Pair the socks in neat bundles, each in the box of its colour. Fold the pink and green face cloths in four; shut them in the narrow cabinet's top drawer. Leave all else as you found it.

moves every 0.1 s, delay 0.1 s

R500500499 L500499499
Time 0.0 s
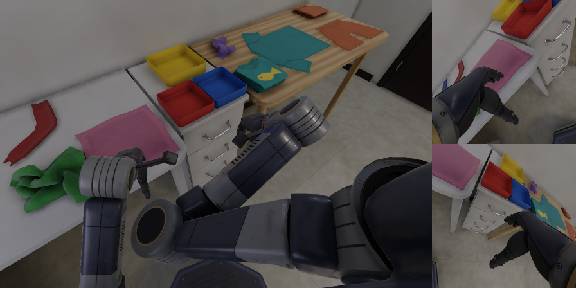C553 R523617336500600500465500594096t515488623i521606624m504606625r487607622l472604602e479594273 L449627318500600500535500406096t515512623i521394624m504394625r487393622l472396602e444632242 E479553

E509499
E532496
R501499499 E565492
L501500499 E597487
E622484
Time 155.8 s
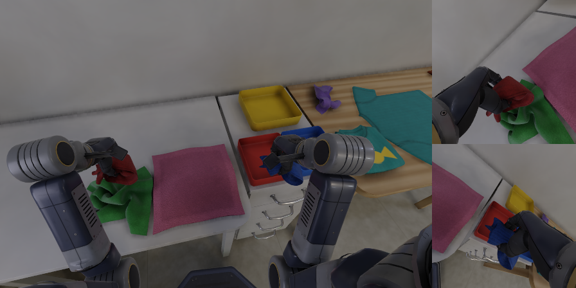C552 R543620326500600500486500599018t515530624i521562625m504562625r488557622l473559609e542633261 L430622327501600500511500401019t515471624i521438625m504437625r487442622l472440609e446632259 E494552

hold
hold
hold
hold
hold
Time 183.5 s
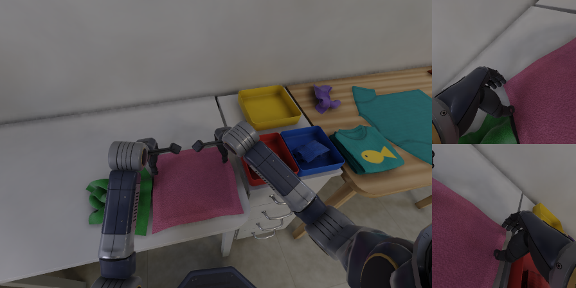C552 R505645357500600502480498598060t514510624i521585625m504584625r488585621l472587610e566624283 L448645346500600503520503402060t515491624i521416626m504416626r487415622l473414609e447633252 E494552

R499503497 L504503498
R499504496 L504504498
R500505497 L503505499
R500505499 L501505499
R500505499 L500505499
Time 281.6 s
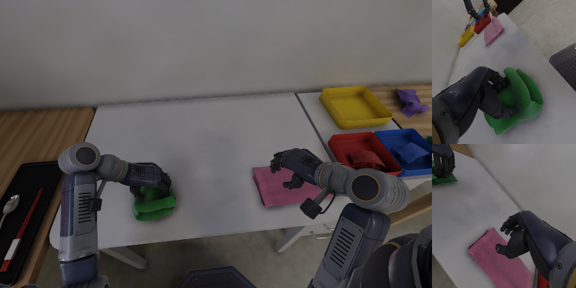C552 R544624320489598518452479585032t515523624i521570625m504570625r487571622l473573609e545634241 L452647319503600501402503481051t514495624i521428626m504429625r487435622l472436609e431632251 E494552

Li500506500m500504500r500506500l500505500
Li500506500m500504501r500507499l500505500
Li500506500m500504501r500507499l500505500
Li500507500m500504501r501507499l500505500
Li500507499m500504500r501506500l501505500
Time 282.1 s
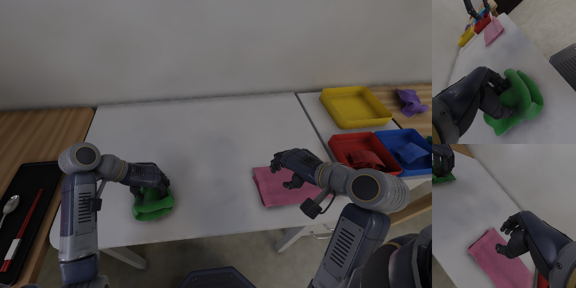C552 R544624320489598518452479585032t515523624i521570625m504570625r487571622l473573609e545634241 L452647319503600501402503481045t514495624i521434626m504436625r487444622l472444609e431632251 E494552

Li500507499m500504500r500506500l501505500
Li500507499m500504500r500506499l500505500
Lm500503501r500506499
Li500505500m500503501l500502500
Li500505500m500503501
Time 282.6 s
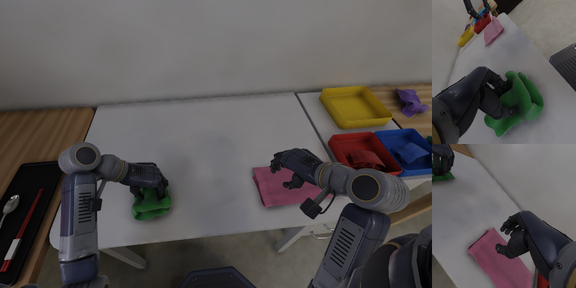C552 R544624320489598518452479585032t515523624i521570625m504570625r487571622l473573609e545634241 L452647319502600501402503481037t514495624i521442625m504443624r487451622l472451609e431632251 E494552

Li500505500m500504501
Li500506500m500504501
Li500500499m500504500
Lt501483499i500505498m500501499r501500500l500499500
Lt502469497i500511496m501504498
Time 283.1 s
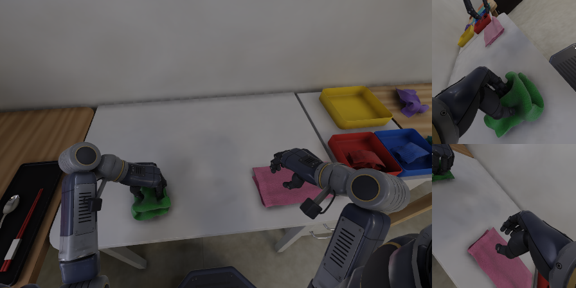C552 R544624320489598519452479585032t515523624i521570625m504570625r487571622l473573609e545634241 L452647319502600501402503481033t514495624i521446626m504448625r487453622l472451609e431632251 E494552

Lt503457491i499518492m501507496
Lt504455488i498521491m501510496r500501500l500501500
Lt505459488i498521491m501510497
Li498521491m501511497
Lt505460487i498522490m500513496
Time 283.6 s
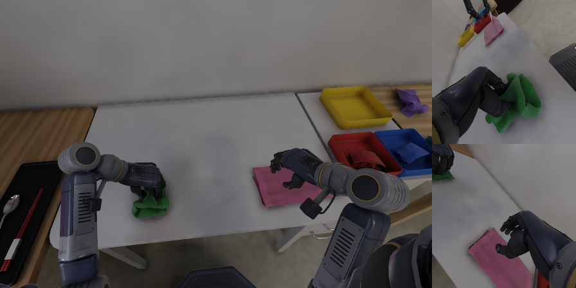C552 R544624320489598519452479585032t515523624i521570625m504570625r487571622l473573609e545634241 L452647319502600501402503480016t514481624i521450625m505450624r488452622l472451609e431632251 E494552

Lt505459486
Lt505458486
Lt505457485
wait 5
L499502499
L499495499
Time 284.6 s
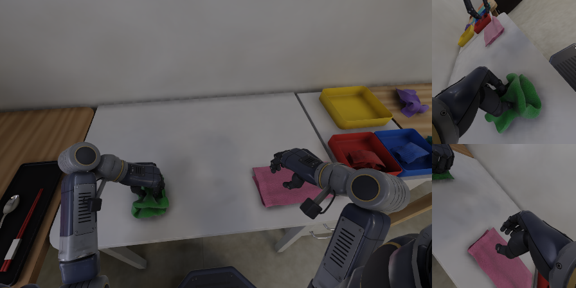C552 R544624320489598519452479585032t515523624i521570625m504570625r487571622l473573609e545634241 L452647319502600501402503480014t514482624i521452625m508453625r488453622l472451609e431632251 E494552

L499487500t505457485
L500479499500498498500i498520490
L502475498501493498500t505458485m497511494r500501499
L503476498501488498500
L504480497500487498500t505458485
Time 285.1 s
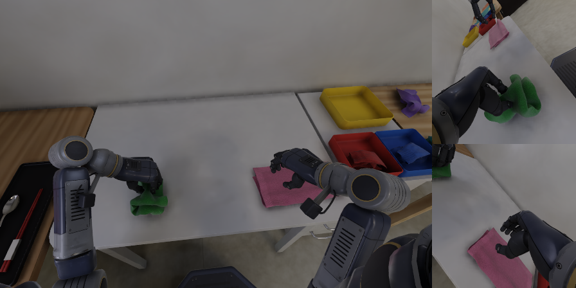C552 R544623320490598518452479585032t515523624i521570625m504570625r487571622l473573609e546634241 L452638318504600501403504476013t514480624i521452625m508452626r488451623l472451609e430631253 E494552

L505485497500489498500
L504489498501492499500
L503493499501494500500
L502496499500497500500
hold
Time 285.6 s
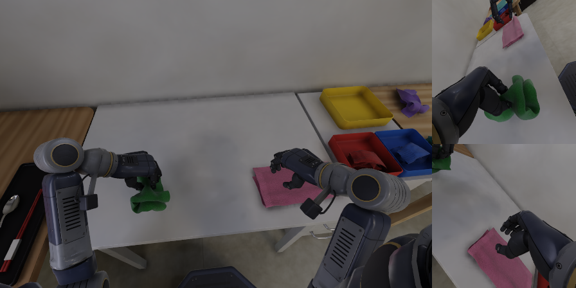C552 R544624320490598518452479585032t515523624i521570625m504570625r487571622l473573609e545634241 L454631318506600503410507458012t512479624i521452625m506451626r487451623l472451609e431632252 E494552

hold
hold
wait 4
L500497498500496499500
L500492496500493499500
L499488495501489499500
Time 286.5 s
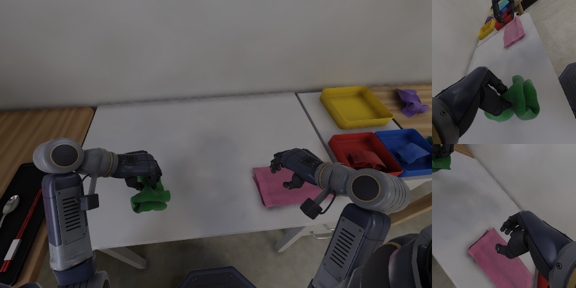C552 R544624320489598518452479585032t515523624i521570625m504570625r487571622l473573609e545634240 L454630318507600503411507456012t511479624i521452625m506451626r487451623l472451609e431632252 E494552

L499485494501486499500
L499486494501487499500
L499488495501489499500
L499491496500492499500
L500493497500494500500
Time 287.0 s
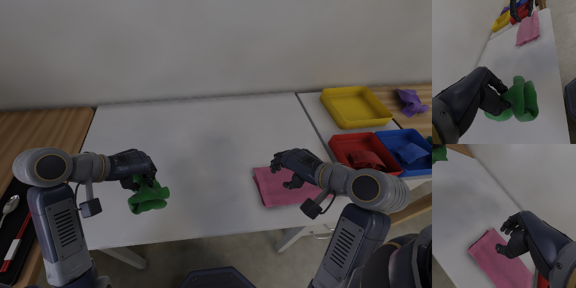C552 R544624320489598518452479585032t515523624i521570625m504570625r487571622l473573609e545634241 L454622315508599507424510436012t510479624i521452625m506451627r487450623l472451609e433633250 E494552

hold
hold
Lr501507497
L500499499
hold
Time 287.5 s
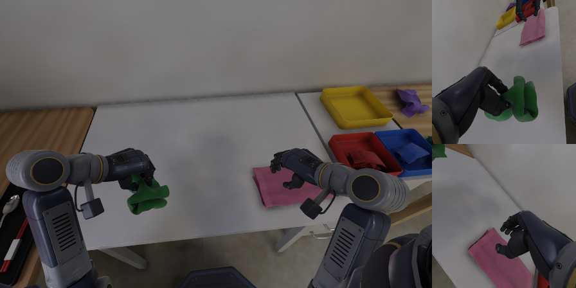C552 R544624320489598518452479585032t515523624i521570625m504570625r487571622l473573609e545634241 L454621315508599507426510433012t509479624i521452625m506451626r487451623l472451609e433633250 E494552

Lr502506497 B500497497
B500490488
B501479475
B501468463
B500458452
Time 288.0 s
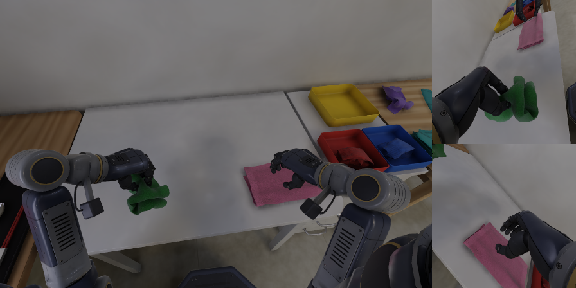C552 R545623320490598519452479585032t515523624i521570625m504570625r487571622l473573609e545634241 L455621315508599507426511433012t510479624i521452625m506451626r487451622l472451609e433633249 E494552

B500451442
B500445435
B499440430
B498438427
B498438426
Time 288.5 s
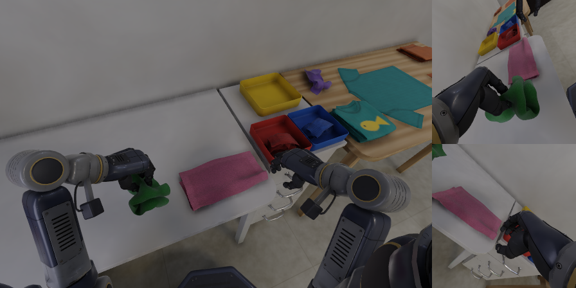C552 R545624320490598518452479585032t515523624i521571625m504570625r487571622l473573609e542634241 L454621314508599506426510433012t512479624i521451625m506451626r488452622l472451609e430632247 E494552

B499439427
B499442431
B500448438
L499500499501500499500 B500455447
B500464457
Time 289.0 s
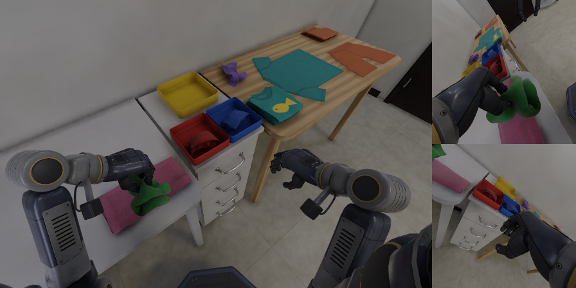C552 R544624320489598518452479585032t515523624i521570625m504570625r487571622l473573609e541634241 L453621314507600507426510433012t514478625i521451625m506451626r488453621l472451609e429632248 E494552

B500473468
B501484480
L497500499
hold
hold
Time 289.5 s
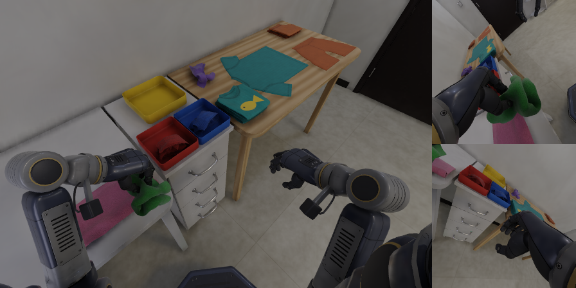C552 R544624320489598518452479585032t515523624i521570625m504570625r487571622l473573609e544634240 L453621315508599507426511433012t515478625i521451625m506451627r488454621l472451609e433633249 E494552

hold
hold
hold
hold
hold
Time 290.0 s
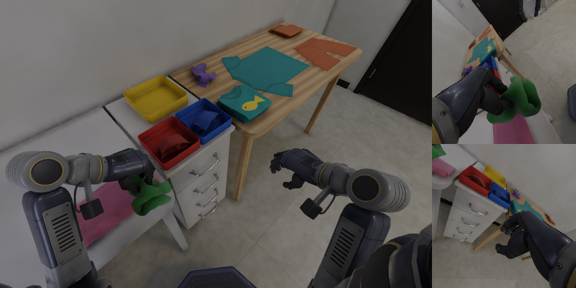C552 R544624320489598518452479585032t515523624i521570625m504570625r487571622l473573609e545634241 L454621315508599507426511433012t515478625i521451625m506451627r488454621l472451609e433633250 E494552

hold
R494504503501499500500
R487509509501498501500
R479514514502497501500
R474519518503497501500
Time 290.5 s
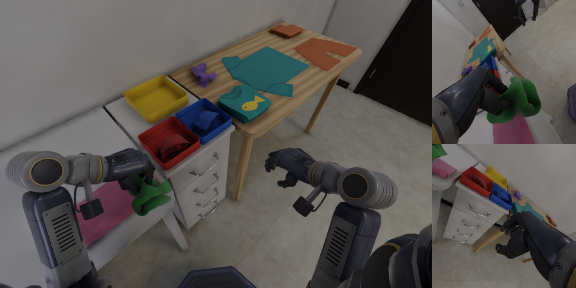C552 R540626323488597519451478584032t515523624i521570625m504570625r487571622l473573609e545634239 L454621315508599507426511433012t515478625i521451625m506451627r488454621l472451609e434633250 E494552

R471521519503496502500
R471521518503496502500
R472522518503496502500
R472523518503496502500
R473523518503496502500
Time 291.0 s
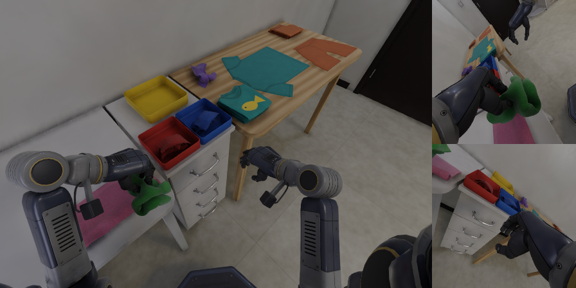C552 R525639334484596522445473579032t515523624i521571625m504570625r487571622l473573609e546633236 L454621315508599507427511433012t515478625i521451625m506451627r488454621l472451609e434633250 E494552

R473523518503496502500
R472523518503496502500
R473524517503497502500
R473525516504497502500
R473525516504496502500
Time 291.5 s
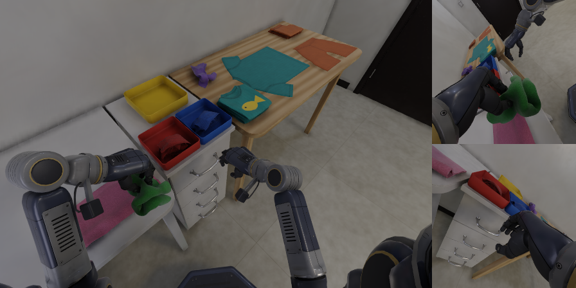C552 R509652344479594525441467574032t515523624i521571625m504570625r487571622l473573609e549634240 L454621315508599507427511433012t515478625i521451625m506451627r488454621l472451609e434633250 E494552

R475526516503496502500
R477527516502497502500
R481525515502498502500
R485521513
R490516510
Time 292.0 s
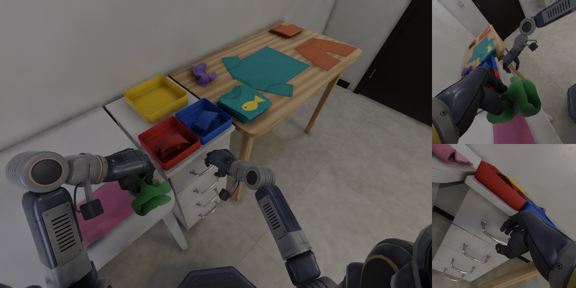C552 R496667353475593527438463569032t515523624i521571625m504570625r487571622l473573609e553634249 L454621315508599507427511433012t515478625i521451625m506451627r488454621l472451609e434633249 E494552

R493511506
R497505503
hold
hold
R498509503
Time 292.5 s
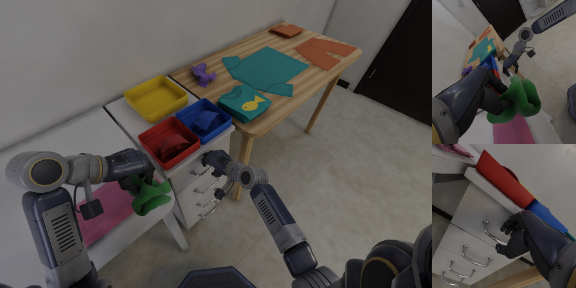C552 R494671355475593528438462569032t515523624i521571625m504570625r487571622l473573609e554634254 L454621315508599507427511433012t515478625i521451625m506451627r488454621l472451609e434633249 E494552

R495519506
R495522506
R496521504
R498513502
hold
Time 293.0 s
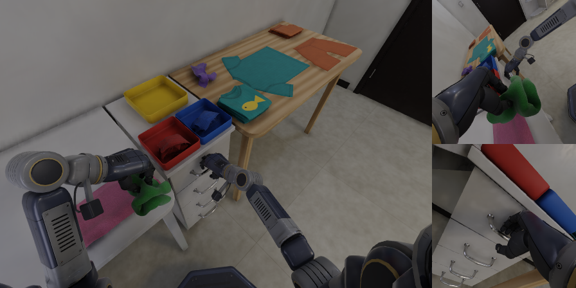C552 R492681358475593528438462569032t515523624i521571625m504569625r487571622l473573609e555634258 L454621315508599507427511433012t515478625i521451625m506451627r488454621l472451609e434633249 E494552

Rm500501501
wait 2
Rm500501500
Rt500506500i500495500m500494500r500495500l500495500
hold
Ri500495500m500494500r500495500l500495500
Rt500505500i500495500m500494500r500495500l500495500
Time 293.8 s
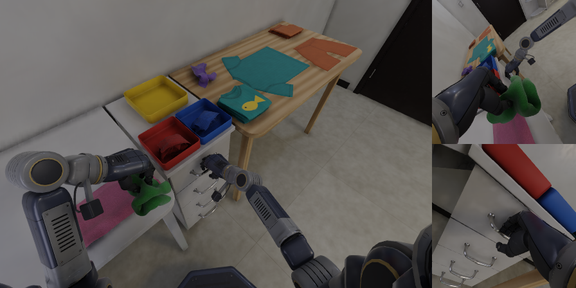C552 R492681358475593528438462569022t515528625i521566625m504565626r487566622l473569609e555634258 L454621315508599507427511433012t515478625i521451625m506451627r488454621l472451609e434633249 E494552

Rt500504500i500495500m500494500r500495500l500495500
Rt500504500i500495500m500494500r500495500l500495500
Rt500505500i500495500m500494500r500495500l500495500
Rt500505500i500495500m500494500r500495500
Rt500505500i500495500m500494499r500499500l500500499
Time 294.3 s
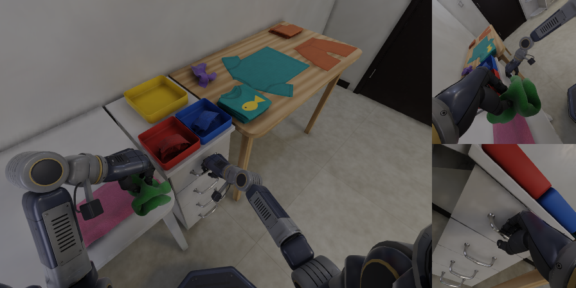C552 R492681358475593528438462568008t515535625i521559626m504556626r487559622l472562610e555634258 L454621315508599507427511433012t515478625i521451625m506451627r488454621l472451609e434633249 E494552

Rt500505500i500498500m500495499l500501500
Rt500505500i500500499l500501500
Ri500498499m500499499r500499499
Rt500508497i499493498m500497498r500498499l500499500
Rt502518492i499487496m500494497r501497499l500498500
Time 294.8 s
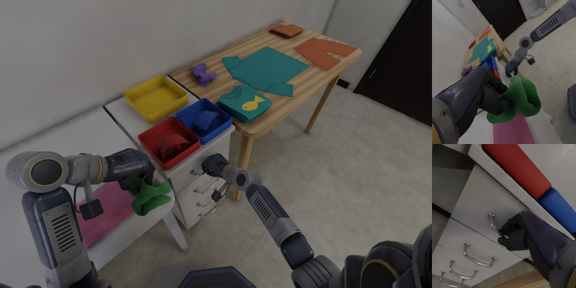C552 R492681358475593528438462568000t516541625i521557625m504552625r487559622l472563609e555634259 L454621315508599507427511433012t515478625i521451625m506451627r488454621l472451609e434633249 E494552

Rt504528484i499481492m501491495r501496498
Rt504528484i499480491m501491495r501495498l500497499
Rm501491496l501496499
R501497497r500497499l500496499
R503497496
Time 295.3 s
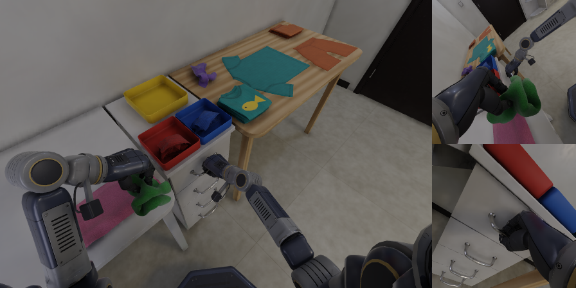C552 R492682358475593528437463568000t515546622i518555625m505549624r488557621l472563609e556633258 L454621314508599507427511433012t515478625i521451625m506451627r488454621l472451609e434633249 E494552

R505497495t504526486m500493496
R507497492
R509497490
R511497489t504526485l501497499
R510496489
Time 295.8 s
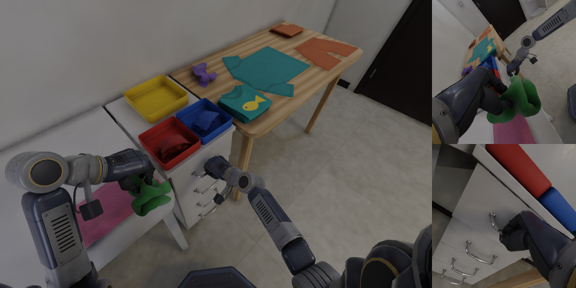C552 R494682355475593528437463568000t515546622i518556625m504550625r488557621l471563609e556634255 L454621314508599507427511433012t515478625i521451625m506451627r488454621l472451609e434633249 E494552

R508496491
R506497495
R504497497
R503497498
hold
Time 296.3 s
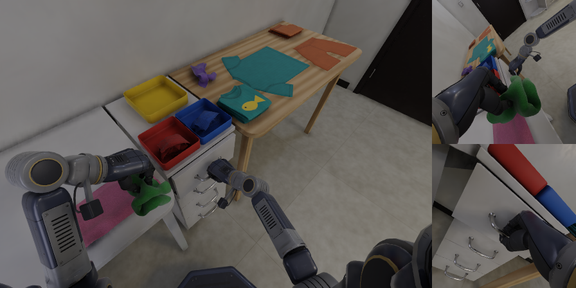C552 R496682353475593528437463568000t515546622i518555625m504549624r488557621l472563609e554634251 L454621314508599507427511433012t515478625i521451625m506451627r488454621l472451609e434633249 E494552

hold
R505497495
R509496491
R512497487
R515497484
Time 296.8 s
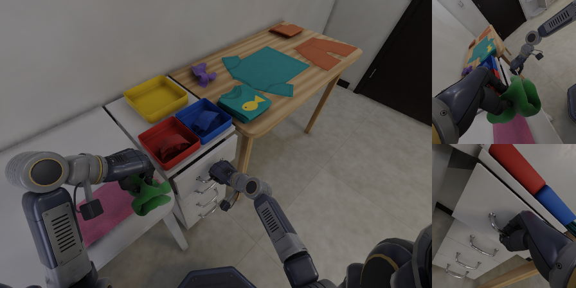C552 R499682350475593528437463568000t515546622i518555625m504549624r488557621l471563609e553634248 L454621314508599507426511433012t515478625i521451625m506451627r488454621l472451609e434633249 E494552

R517497482
R517497482
R516497483
R516497483
R516497482t505527484i502481492l501498500
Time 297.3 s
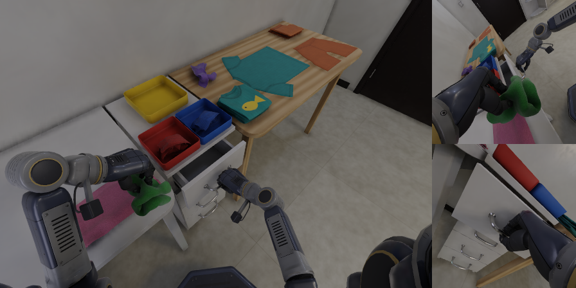C552 R507682341475593528437462568000t515546622i518555625m504549624r488557621l471563609e548633236 L454621314508599507427511433012t515478625i521451625m506451627r488454621l472451609e434633249 E494552

R516498482e486495483
R516498482
R515498482
R515498482
R515498482
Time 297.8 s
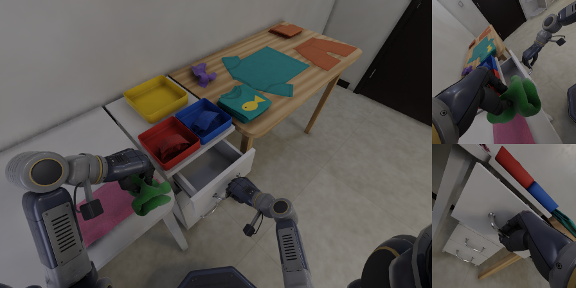C552 R515682332475593528438462568000t516546622i521555625m504549624r488557621l472563609e541631228 L454621315508599507426511433012t515478625i521451625m506451627r488454621l472451609e434633249 E494552

R515498481
R515498481
R513498484
R511498486
R508498489
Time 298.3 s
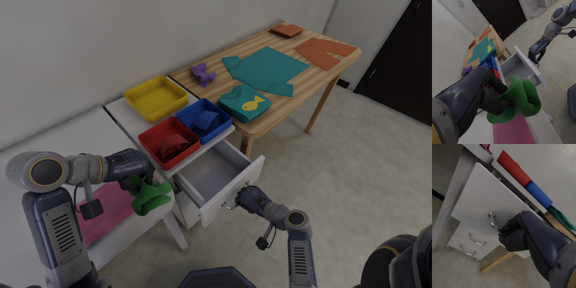C552 R523682324475593528438462568000t516546622i521555625m504549624r488557621l472563609e536628222 L454621315508599507426511433012t515478625i521451625m506451627r488454621l472451609e434633249 E494552

R505498492
R503498495
hold
hold
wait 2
Re504500498
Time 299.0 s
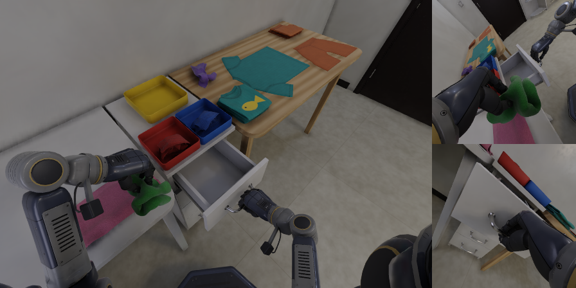C552 R525682321475593528438462568000t516546622i521555625m504549624r488556621l472563609e535627220 L454621315508599507426511433012t515478625i521451625m506451627r488454621l472451609e434633249 E494552

Re508500496
Re509500496
R501498497
R503498494
R506498491
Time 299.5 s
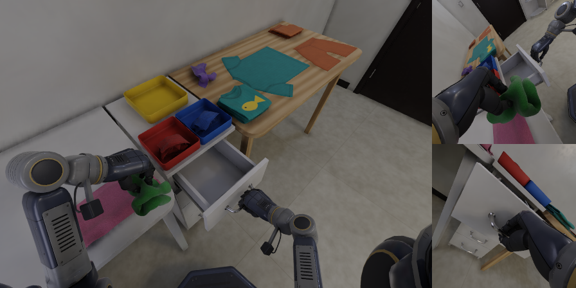C552 R526682321475593528437462568000t516546622i521555625m504549624r488556621l472563609e538627219 L454621315508599507426511433012t515478625i521451625m506451627r488454621l472451609e434633249 E494552

R508498489
R509499487t505528484i499480491m501494497
R510499487e501497492
R510499487e505497491
R510499487e504497492
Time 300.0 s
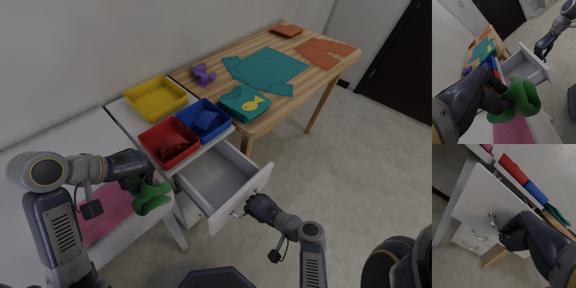C552 R530682316475593528438462568000t516546622i519555625m504549624r488556621l472563609e537626217 L454621315508599507427511433012t515478625i521451625m506451627r488454621l472451609e434633249 E494552

R509499488
R508499490i501481492m500493496
R506499492
R505499494e502498496
R503499496i504482493e504499496
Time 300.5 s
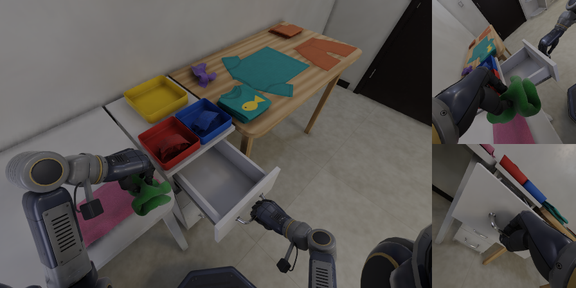C552 R535682311475593528437462568000t515546622i516555625m504549624r488556621l472563609e537625214 L454621315508599507427511433012t515478625i521451625m506451627r488454621l472451609e434633249 E494552

hold
Ri501480491m501493496
Ri493476488
Ri495477488
R500498499t505527485i500480491l501497499
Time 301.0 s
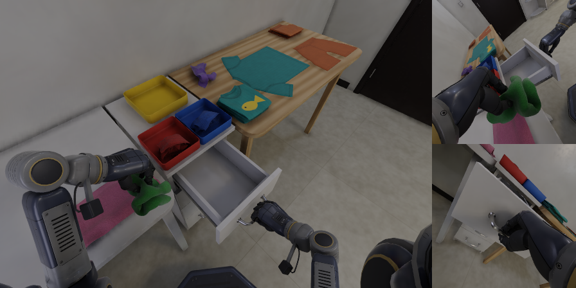C552 R535682310475593528438462568000t515547622i520554625m504547623r488556620l472563609e538624213 L454621315508599507426511433012t515478625i521451625m506451627r488454621l472451609e433633250 E494552

R501498497r500499500
R503498496
R505498493l501498500
R506498491i499479490r501498500
R507498491
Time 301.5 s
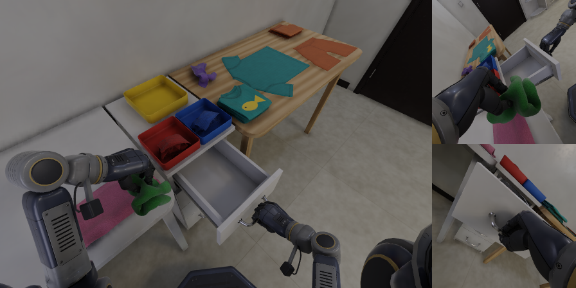C552 R537682309475593528437462568000t515547622i520555625m504547624r488556621l472564609e538624213 L454621315508599507426511433012t515478625i521451625m506451627r488454621l472451609e434633249 E494552

R507498491t506527485e502497495
R506498491r500498499l501497499e503497494
R506498491
R505498492
R504498493
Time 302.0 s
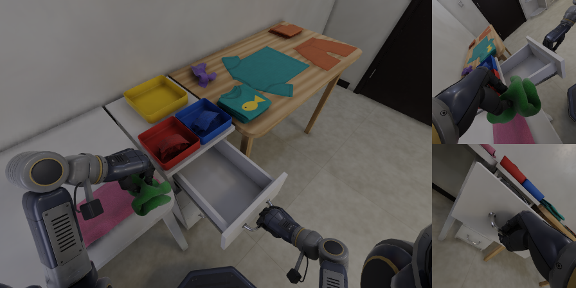C552 R540682305475593528438462568000t516547622i521554625m504547623r488555621l472564609e538623211 L454621315508599507427511433012t515478625i521451625m506451627r488454621l472451609e434633249 E494552

R503498494
R502498495
hold
hold
L507499502500497500500
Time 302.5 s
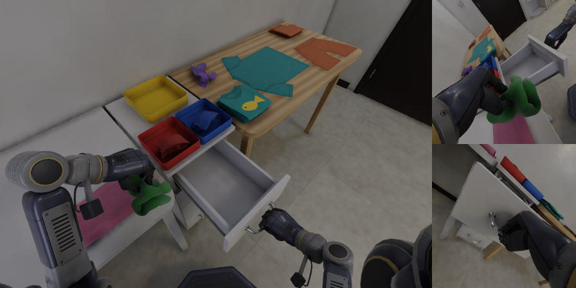C552 R542682303475593528438462568000t516547622i521554625m504547623r488555621l472563609e538623210 L454621315508599507426511433012t515478625i521451625m506451627r488454621l472451609e433633249 E494552

L514500506501493500500
L522500510501490500500
L527500512501487499500
L529501513501486499500
L528502514501486500500
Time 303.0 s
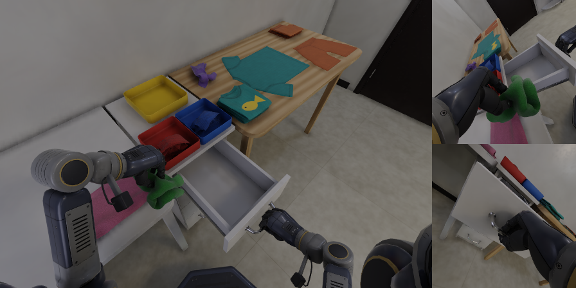C552 R542682303475593528438462568000t516547622i521554625m504547623r488555621l472563609e538623210 L463621319507599509437512423012t514478625i521451625m506451627r488453621l472451609e436633249 E494552

L527502514501485500500
L526503513501485499500
Ri498478489m501494496l502498500 L524504512501485499500
L523504511501485500500t507459485
L521503511502486500500
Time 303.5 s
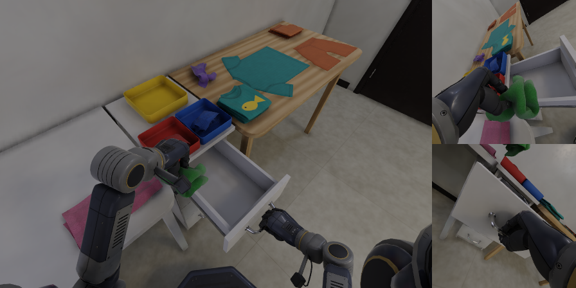C552 R542682303475593528438462568000t516547622i521554625m504547623r488555621l473564609e538623210 L477623327505599511461512409012t512478624i521451625m506451627r488452622l472451609e437632253 E494552

L520504511502486500500
Rt506527485i499479490m500494497 L520506511501485500500
Rl500498499 L520508511501485499500
L520511511501485499500
Ri500480491 L519512511501485500500
